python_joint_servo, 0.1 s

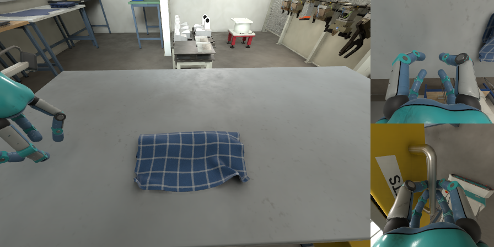R joints -56 56 -14 101 -139 -3 45, 76 -499 772, 58 7 -81, -66 63 -42, 15, tips 0 -14 123, 14 0 123, 0 14 122, -13 0 123. L joints 73 72 -99 139 -112 65 47, 278 273 969, -1 0 -100, 78 -62 -1, 40, tips 0 27 123, 27 0 123, 0 -27 123, -26 0 123. Torso joints 572. Base. Head 6 45. Camera 157 8 1169, 70 7 -71, 10 -99 0
right.servo_j([-0.979, 0.975, -0.244, 1.767, -2.422, -0.059, 0.778])
right.gripper.move(0.015)
right.move_thumb(0.000, -0.014, 0.123)
right.move_index(0.014, 0.000, 0.123)
right.move_middle(0.000, 0.014, 0.122)
right.move_ring(-0.013, 0.000, 0.123)
left.servo_j([1.279, 1.265, -1.735, 2.421, -1.961, 1.139, 0.822])
left.gripper.move(0.040)
left.move_thumb(0.000, 0.027, 0.123)
left.move_index(0.027, 0.000, 0.123)
left.move_middle(0.000, -0.027, 0.123)
left.move_ring(-0.026, 0.000, 0.123)
torso.move(0.572)
base.move(0.000, 0.000, 0.000)
head.move(0.105, 0.784)

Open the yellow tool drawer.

right.servo_j([-1.058, 1.015, -0.315, 1.700, -2.411, -0.238, 0.770])
right.gripper.move(0.000)
right.move_thumb(0.000, -0.007, 0.120)
right.move_index(0.007, -0.001, 0.120)
right.move_middle(-0.001, 0.007, 0.119)
right.move_ring(-0.005, -0.001, 0.119)
left.servo_j([1.278, 1.266, -1.736, 2.423, -1.963, 1.139, 0.822])
left.move_thumb(0.000, 0.026, 0.123)
left.move_index(0.028, 0.000, 0.123)
